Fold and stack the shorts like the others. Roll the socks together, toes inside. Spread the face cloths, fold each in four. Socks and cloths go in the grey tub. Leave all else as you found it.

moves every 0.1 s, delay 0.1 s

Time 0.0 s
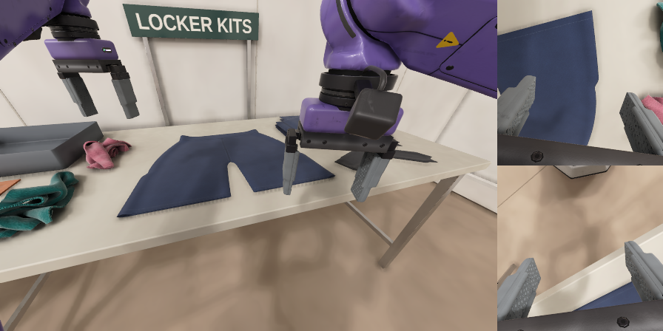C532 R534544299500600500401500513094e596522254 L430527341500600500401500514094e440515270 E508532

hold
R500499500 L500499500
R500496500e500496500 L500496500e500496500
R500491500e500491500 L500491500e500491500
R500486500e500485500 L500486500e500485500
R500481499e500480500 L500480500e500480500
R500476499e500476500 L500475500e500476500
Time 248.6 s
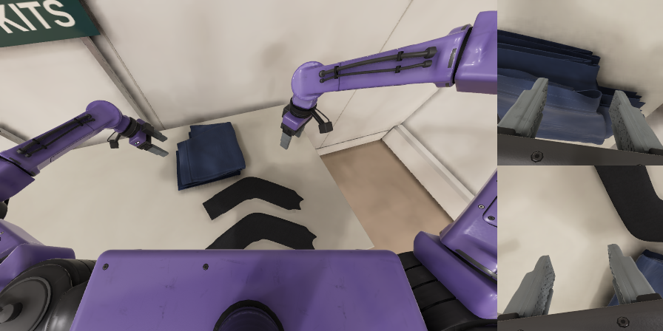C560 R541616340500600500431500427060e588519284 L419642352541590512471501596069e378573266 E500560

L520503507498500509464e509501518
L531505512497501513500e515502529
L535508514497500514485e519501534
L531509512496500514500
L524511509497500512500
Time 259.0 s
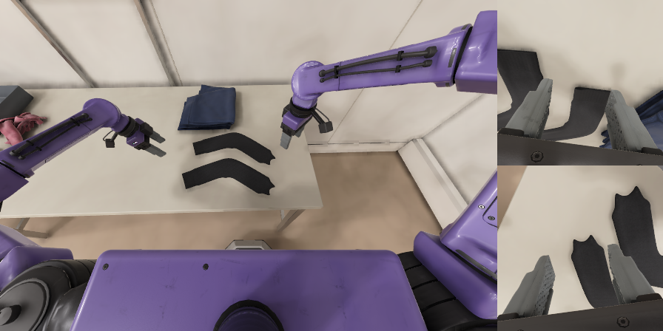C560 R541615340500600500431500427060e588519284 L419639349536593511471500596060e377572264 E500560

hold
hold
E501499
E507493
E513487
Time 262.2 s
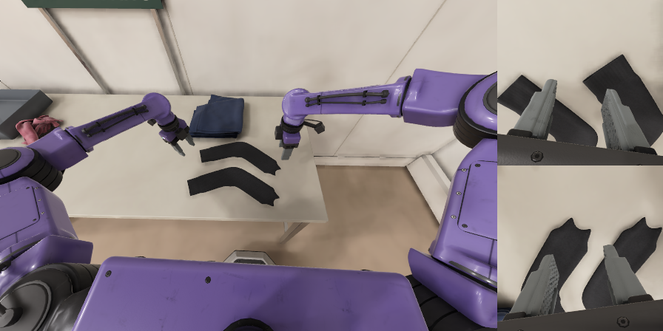C557 R539631348500600500508500400051e590538294 L441643362513599497556495583051e393573291 E503557

R492516507500483500500 L514504508503516506500
R492516507501483500500 L514504508503516505496
R493517507501483500500 L513504508502515505500
R493517507501483500500 L513505508502515505500
R493517506500482500500 L514505507502516505500
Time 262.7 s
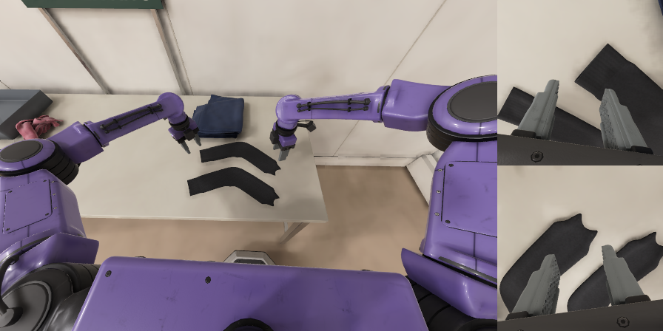C557 R535638352500600500535500406048e587544298 L447645365504600498575498566047e399574297 E503557

R493517506500482500497 L513506508502516505500
R493520505500483500500 L513507508503515504500e513507509
R493522505500483500500 L513510508504515503497
R492525505500483500500e494523509 L514515509505514503497
R492528505500483500500e495525508 L514520509505514503500
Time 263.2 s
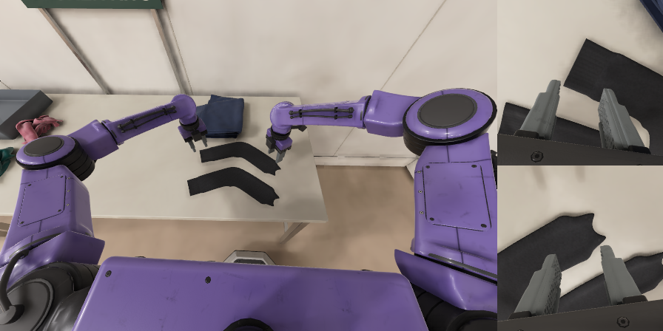C557 R532646354500600499555499417045e585552302 L452649368499600502587500550044e405576300 E503557

R492530504501483500500 L515523510504514502500
R493529504501483501500 L513524509504514502500
R493525503501483501500 L512521508505514502500
R495520503500484500500 L508517506505513502500
R497512502500488500500 L505510503504510501500
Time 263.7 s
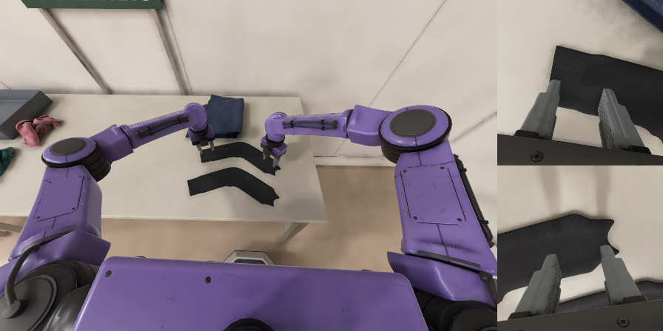C557 R529658355500600500574500432045e582561304 L457658372497600509595500532044e410580303 E503557

L502505501
hold
hold
R500500499
L500500500
R500503500 L500502500
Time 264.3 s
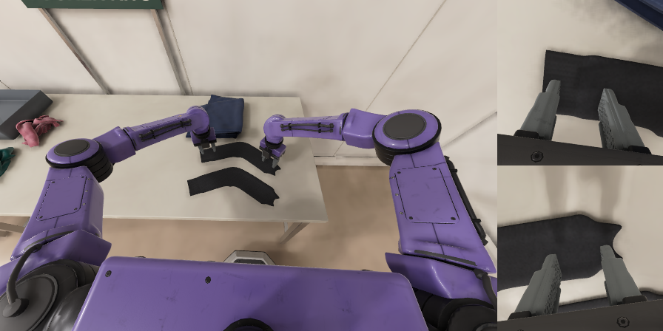C557 R529659355500600500577500437045e581563305 L458659372497599511596500527044e410581303 E503557

R500506500 L500506500
R500511500501500500500 L500510500
R500515500 L500514500499500500500
R500516500 L500515500e504510501
R500515500 L500514499
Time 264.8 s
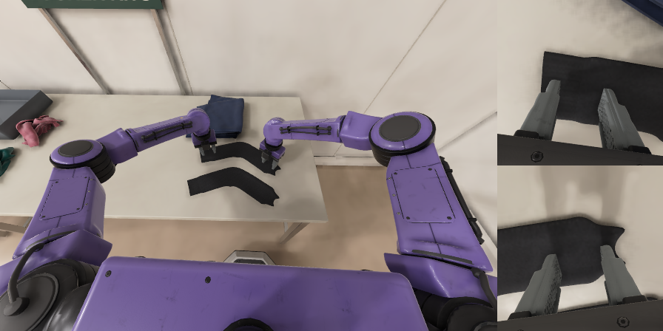C557 R529663355500600500577500437045e581565305 L458663372497599510596500527044e411583303 E503557

R500511500 L500510499
hold
hold
R500500499500500500497
R500501500
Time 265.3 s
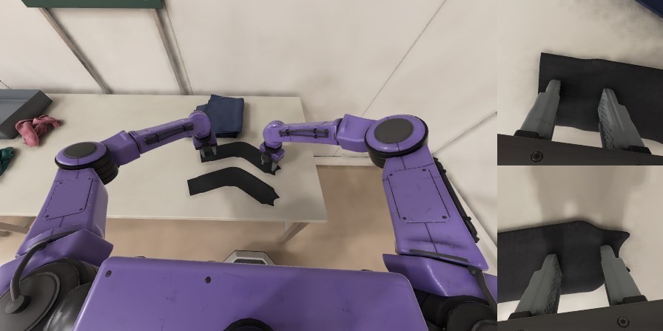C557 R529666356500600501577500437042e580566305 L458665372497599510596500527044e411584303 E503557

hold
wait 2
R500501500 L500501500
R500502500500500500503 L500502500
hold
R500503500500500500497 L500502500
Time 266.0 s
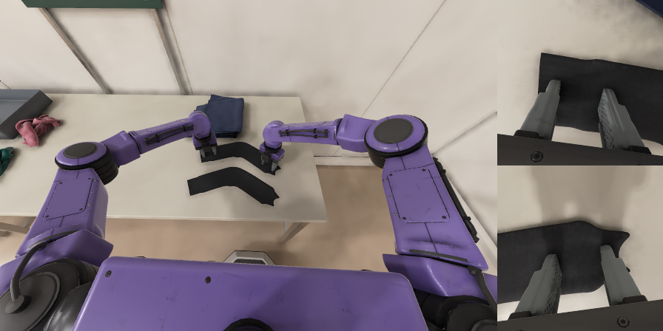C557 R529666356500600500577500437045e580566305 L458665372497599510596500527044e411584303 E503557

hold
hold
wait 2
R500503500500500500496 L500502501500500500494
hold
hold
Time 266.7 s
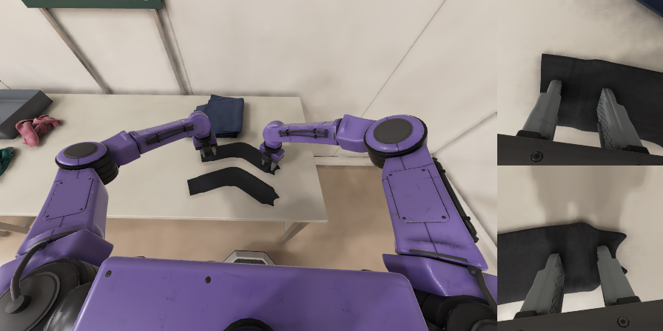C557 R529666356500600501577501437038e580566306 L458665373497599510596500527038e411584304 E503557

hold
R500503500500500500495 L500502500500500500495
hold
hold
hold
R500503500499500500494 L500502501500500500495
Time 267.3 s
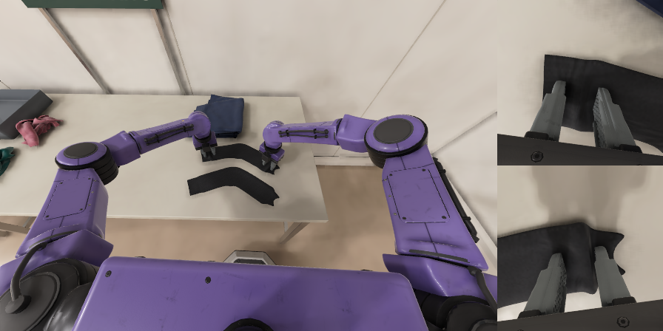C557 R529666356500600501577501437034e580566306 L458665372497599510596500527033e411584303 E503557

hold
hold
R501503500500500500500
R501503500500500500495 L500502501500499500495
hold
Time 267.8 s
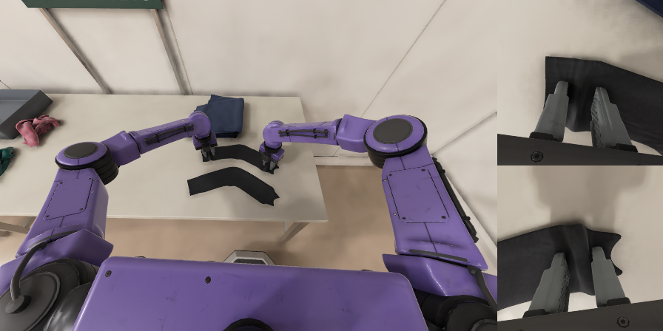C557 R529666356500600501577501437023e580566306 L458665373497599510596500527023e411584304 E503557

hold
hold
R500503500500500500495 L500502500500500501495
hold
R501503500500500500495 L499502500500500500494
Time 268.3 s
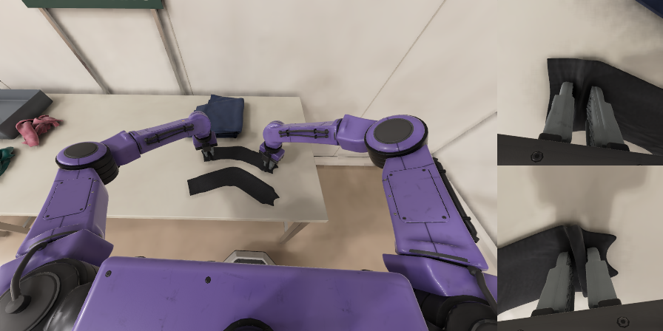C557 R529666356499600501577501437018e580566306 L458665373497599510596500528018e412584304 E503557

hold
R501503500500500499495 L499502501500500500496
hold
R500503500499500500497 L500502501499500500497
R501503500499500500500
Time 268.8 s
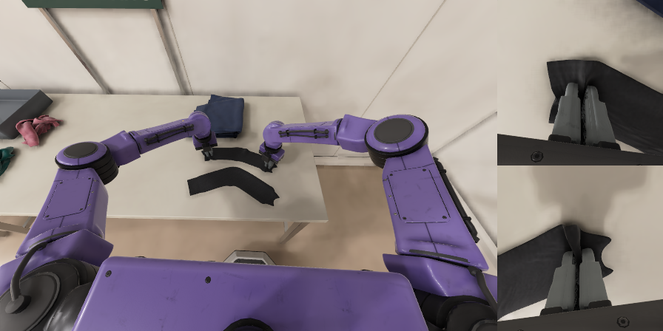C557 R529666356500600501577501437004e580566306 L458665373497599510596500528004e412584304 E503557

R501503501499500500503 L499502501500500500500
hold
R500503500500500500497
L499502501500500501507
hold
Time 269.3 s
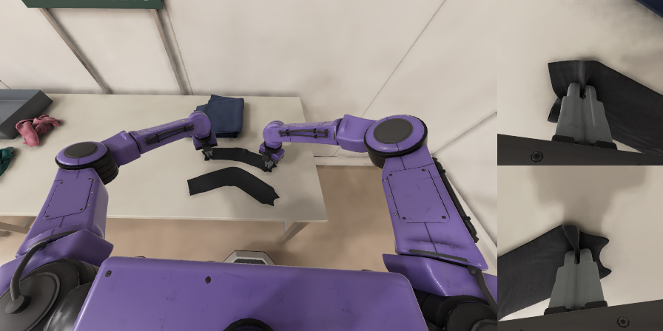C557 R529666356500600501578501437003e580566306 L458665373497599510596500528004e412584304 E503557

hold
L499502501500500500500
L499502501500500500490
hold
hold
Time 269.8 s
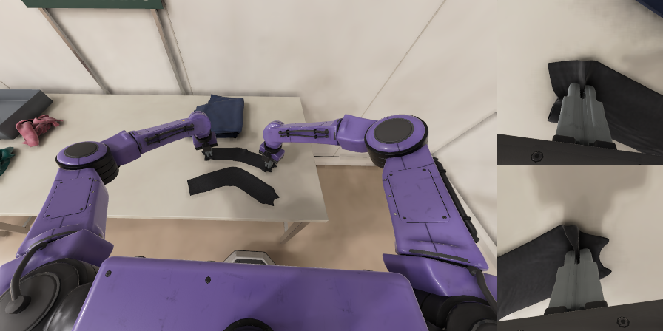C557 R529666356499600501578501437003e580566306 L458665373497599510596500528004e412584304 E503557

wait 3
R500495501 L501495500
R499488501 L502487500
R498478501 L504478500499500500500
R497472500e504486498 L505471500
R496469499e504485497 L505468499e498489499
R496470500 L504467499499500500500
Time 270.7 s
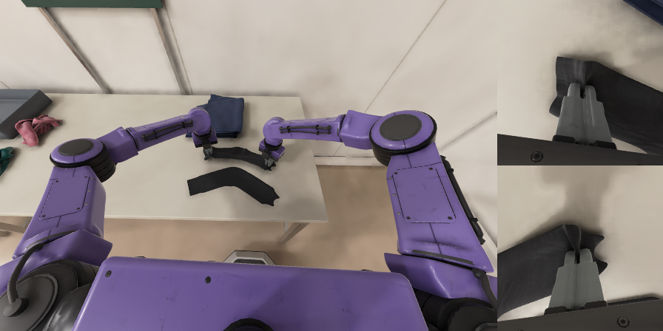C557 R528658356499600501577501437003e581562305 L459657372497600509596500528004e411580304 E503557

R495473500 L503471499
R495478499 L502475498498499500500
R494482493500499500500 L500479491498499499500
R493485486500498500500 L498481483497498499500
R492487477 L496482472497498499500
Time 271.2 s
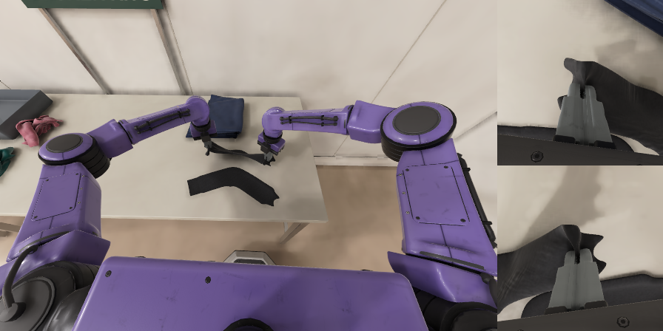C557 R526649354499600501578501437003e582556303 L460647370498600507596500529004e408576302 E503557

R491488471500498499500 L495482465497498499500e476492485
R491490466499498499500 L494483459497498499500
R491491463499497500500e507484493 L493485456497498499500
R492492463499497500500e507486493 L493487455496497499500
R492493465e506488494 L493490457
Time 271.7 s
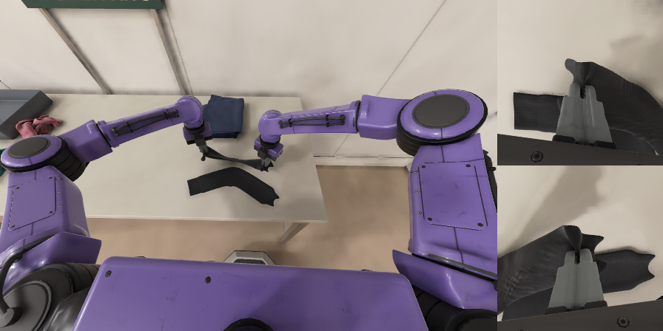C557 R523645342500600501580501440003e584549301 L458641356499600504595499531004e398572295 E503557

R493495469500498500500 L494491463496497500500
R495497475500498500500 L495494470496498500500
R497498485 L497497481
R499500493499499500500
hold
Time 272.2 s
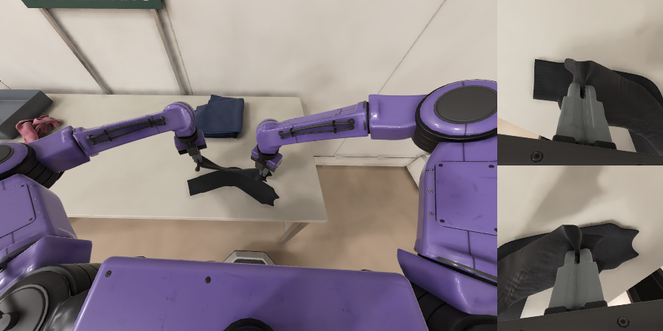C557 R520643332500600501581501442003e585545299 L456638343500600500594500534004e392570290 E503557

hold
hold
hold
hold
R500501499 L500502500499500502500
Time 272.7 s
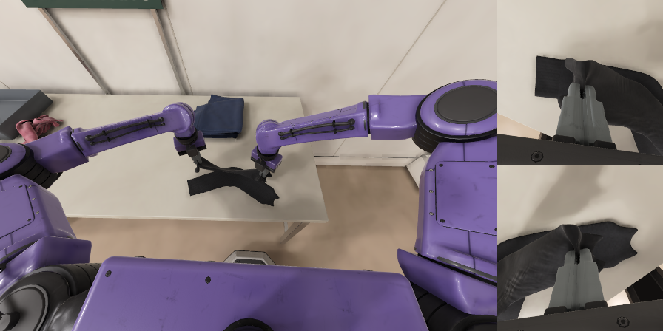C557 R520643331500600500581500442003e585545299 L456638343500600499594501534004e392570290 E503557

R500503500 L500505500498500505500
R500506500 L499508500498500508500
R500508500 L500510499497500509500
R500509499 L499511499497500509500
R500509499 L499512499497499509500
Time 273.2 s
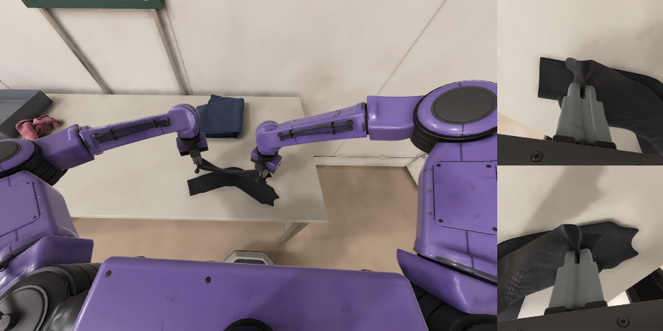C557 R520645331500600500581500442003e585546300 L455641342490599496594510534004e396570294 E503557

R500509499 L499513499497500509500
R500509500 L499513499497500509500
R500509499 L498513498497500509500
R500510498 L498513497497500509500
R500511496 L498513495497500509500
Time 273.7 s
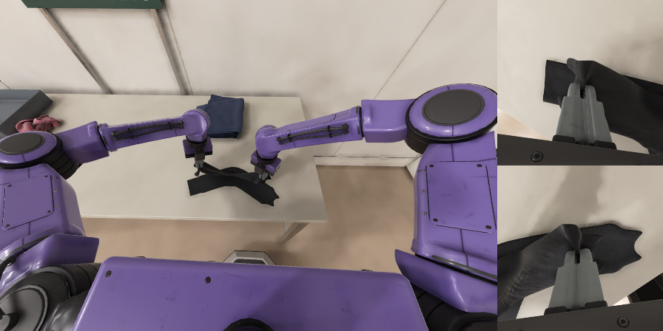C557 R520649331500600500581500442003e584548301 L455646342479597492592522533004e402570298 E503557

R500511495 L498513494497500509500
R500511494 L498513494497500510500e515505510
R500510494 L498513494497500510500
R500509495 L498511495497500510500
R500507496 L499508496497500509500
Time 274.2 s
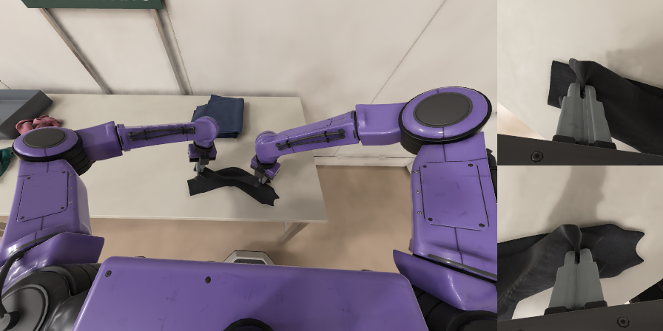C557 R520653329500600500581500442003e583550301 L454651340466593488588536532004e408571302 E503557

R500504497 L499504497
hold
hold
hold
R500500500 L500500500
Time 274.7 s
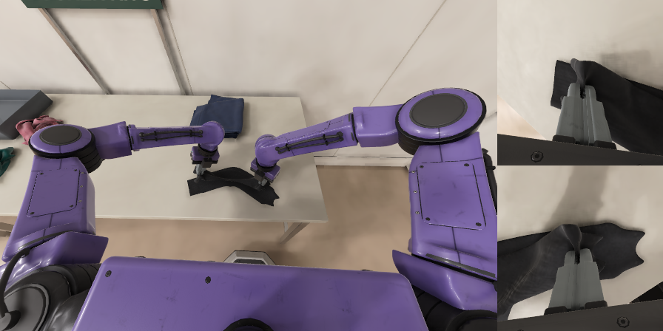C557 R520655328500600500582500442003e583550302 L454653339460591486585542531004e411571304 E503557

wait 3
R500500500
hold
hold
R500503499 L500503498
R500506497 L500506497
R501509495 L500509495
R501510493e500507502 L500511494
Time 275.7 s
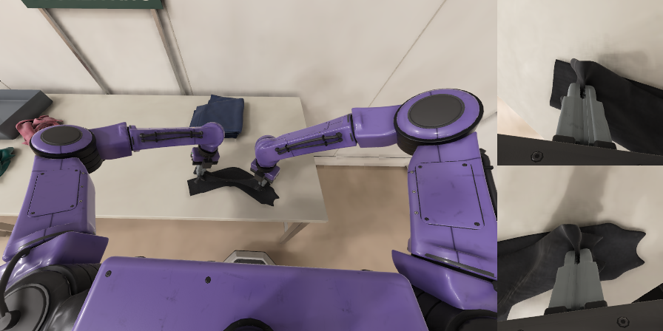C557 R520657327500600500582500442003e582551302 L454655338460591486585542531004e411572304 E503557

R501511493 L500511494
R501510493 L500511493
R501510493 L500510494
R500509493 L500510494500500498500
R499508493 L501509494501500497500
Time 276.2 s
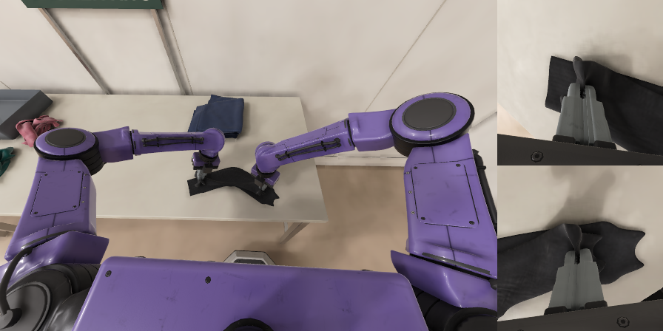C557 R520661325500600500581500442003e582553302 L454659336461591486585542531004e410574304 E503557

R499508493 L502509494501500496500
R500507493 L502508494501500497500
R500507494 L502508494501500497500
R500505496 L502506495501500497500e492506495
R500504497 L502505496501500496500
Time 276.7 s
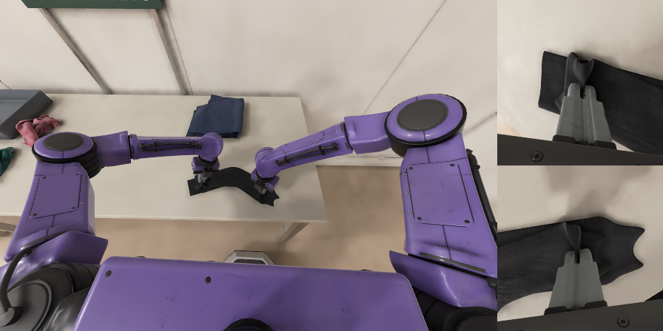C557 R520664322500600500581500442003e581554303 L455662333466593487588536531004e408576302 E503557

hold
hold
hold
hold
R500501499 L501501500502500496500
R500502499 L501502499504500491500
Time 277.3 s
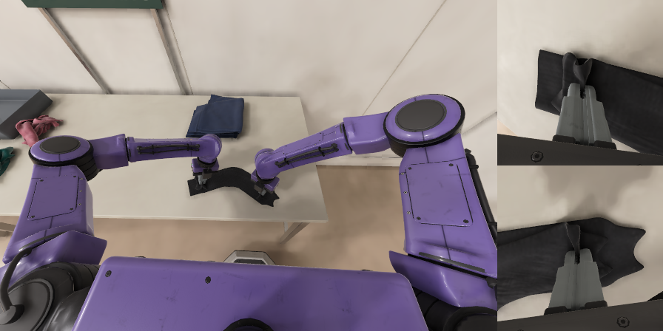C557 R520664322500600500581500442003e581554303 L455663333468594488588534532004e406577301 E503557

R500503499 L500503499505500487500
L500504499505500485500
R500502499 L500504500505500485500
R500502500500500500510 L500504499505500486510
R501502499500500500505 L500503499504500489505
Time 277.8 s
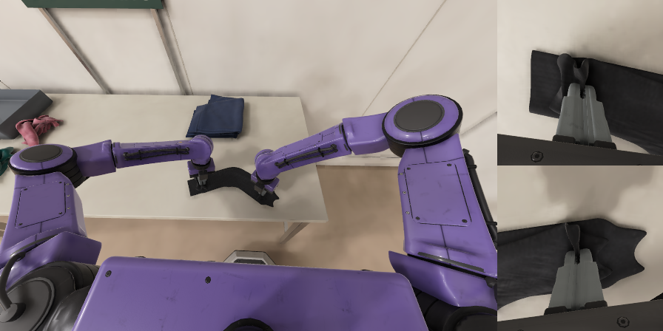C557 R520665321500600500581500442005e581554303 L455664333485599494593516533004e397578294 E503557

L499503499502500493510
R502500498500500500507 L498502498501500496500
R502500498500500500514 L497501498501500497514
R503500498 L496500498501499497500
R504501497500500500508 L495500498501500497507
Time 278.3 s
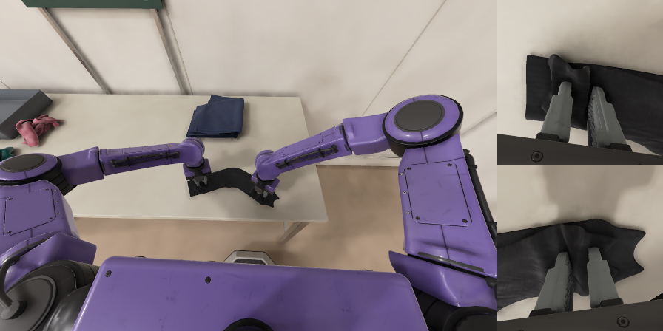C557 R521665321500600501581501442021e581554303 L454665332494600498594507534021e392579290 E503557

R505501497 L494500498
R505501497500500500507 L494500498501500498507
R505500497 L494500498501500498500
R505500497500500500507 L495501498501500498507
R505500496 L495501498500500497500
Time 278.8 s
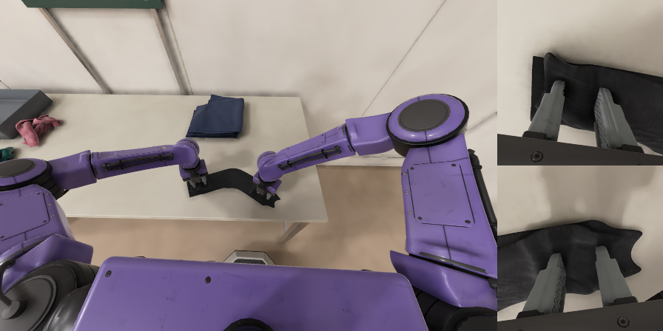C557 R523665320500600501582501442042e582553302 L452665331497600499594503534042e389579286 E503557

R505500497 L496499498
R504498497 L497494499500500498500
R504495497500500500505 L498487499e495497494
R504491497 L499477500e494495493
R504487497500500500503 L499470500
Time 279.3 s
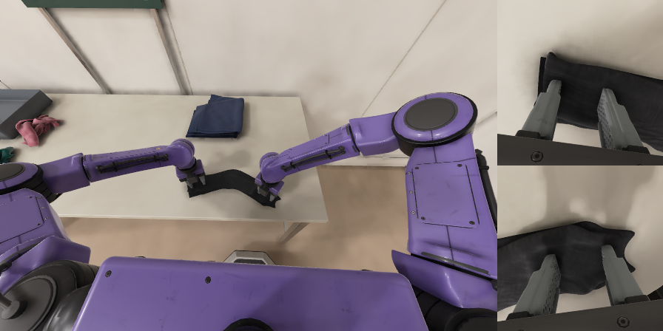C557 R524664318499600501581501442047e584551301 L451662331500600499594500534042e387578284 E503557

R503486498 L499469500
R503487498e507494496 L499473500
L500482500
hold
hold
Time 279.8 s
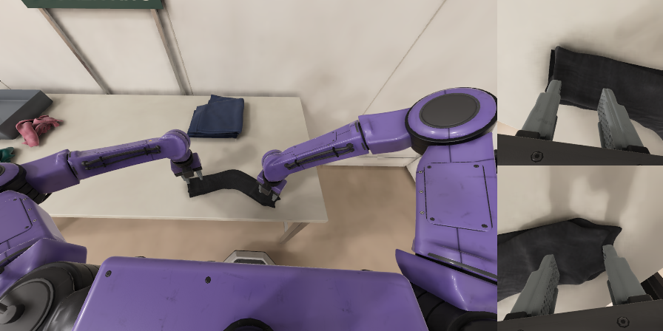C557 R526660318499600501581501442050e586549300 L450652331500600500594500534042e386575282 E503557

hold
hold
L500500499500499500500
L502500497499497499500
L506501494498494497500
L512501491495489494500
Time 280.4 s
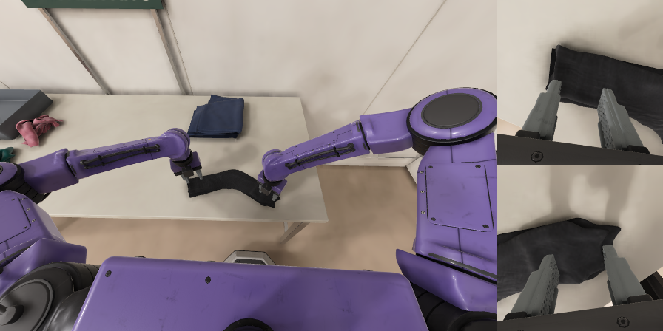C557 R526660318499600501581501442050e586549300 L451652330501600499593500536042e386575282 E503557

L518501486493483492500e500506499
L524500482489477489500
L530499477486472488500
L535496474482466486500e499507498
L540493472478461485500e499510497
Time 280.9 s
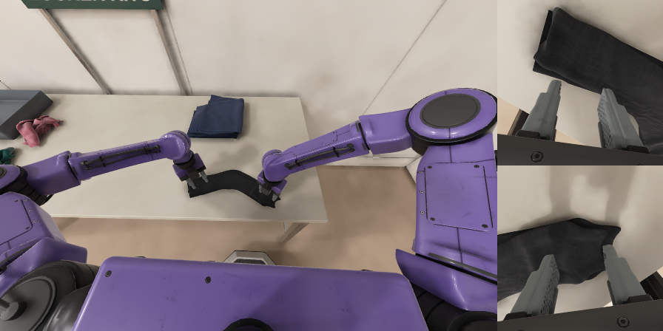C557 R526660318500600501581501442050e586549300 L459652324516598488579495561042e386577282 E503557

L544488471473456485500e498511496
L547482471467452485500e498509496
L549476472460449486500e498510496
L550469475454446487500e498510495
L550462480447445489500e498513494
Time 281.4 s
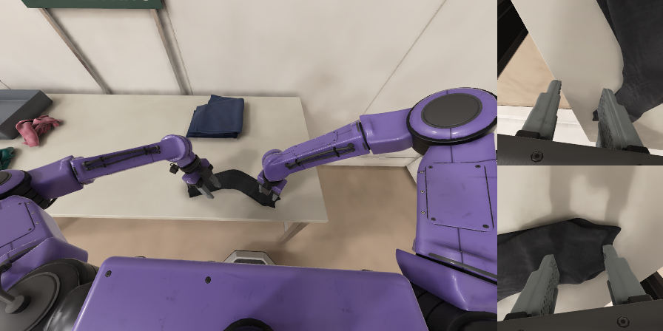C557 R526660318499600501581501442050e587549300 L478645312549582470526519595042e385581280 E503557

L549456485440444490500e499513494
L545451493432445491500e498513493
L540448501425447492500e497512492
L534446510419450493500e498513492
L528447519413454493500e498514491
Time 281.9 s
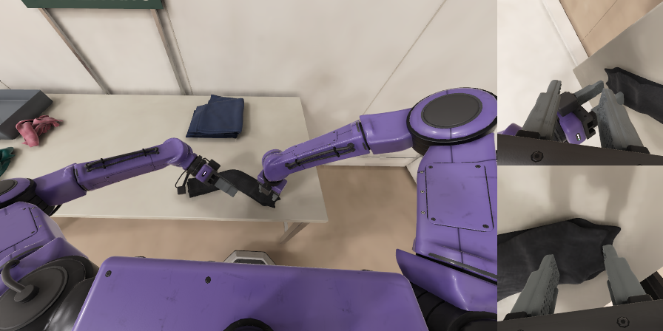C557 R526660318500600501581501442050e587549300 L497627308584542467472588539042e384586278 E503557

L521450527408459492500e498513491
L513455534404464490500e498512491
L506462540402468488500e498512490
L499470545400473486500e497512489
L493479547400477483500e497511489
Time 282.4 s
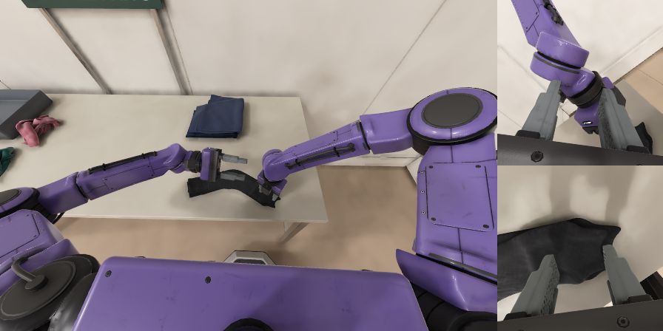C557 R526660318499600501581501442050e587549300 L504608320600500493494553415042e383590274 E503557

L488488547401480479500e497510489
L484497545402483477500e497510488
L482506542405485474500e497510488
L481513537409487472500e498510488
L481519532413488471500e498509489
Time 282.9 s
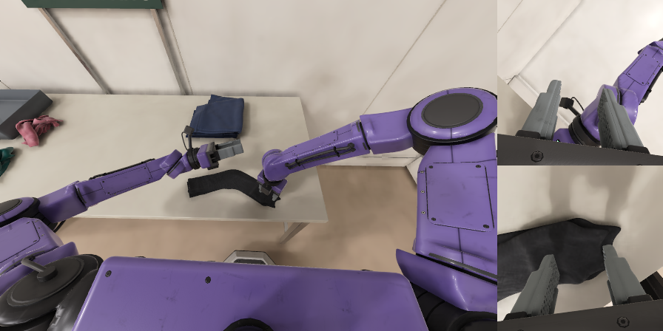C557 R526660318499600501581501442050e587549300 L499605338594488532512424436042e382594270 E503557

L481523526418489470500e498508489
L482525520423490470500e498507490
L484526515429490471500e498506490
L486527510435491472500e498505491
L488526506441491474500e498504492
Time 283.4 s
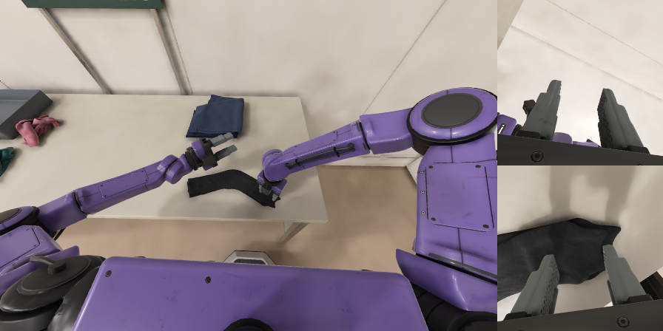C557 R526660318499600501581501442050e587549300 L491615348584500554474412540042e381597266 E503557

L490524503447492476500e498504493
L492520500454493479500
L494518499461494482500
L495514498469495486500
L497511498476496489500
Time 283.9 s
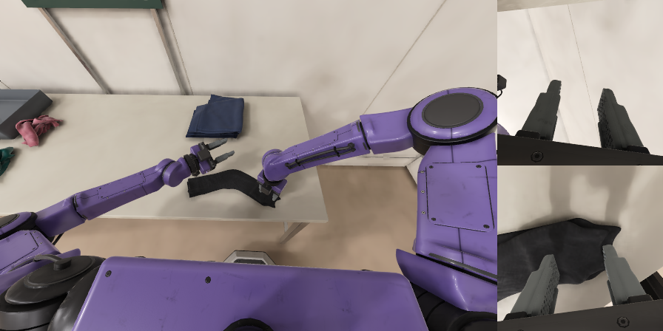C557 R526659318500600501581501442050e587549300 L488623348580513558447470580042e381597264 E503557

L498508498483497493500
L499505498490498495500
L499502499495499498500
hold
hold
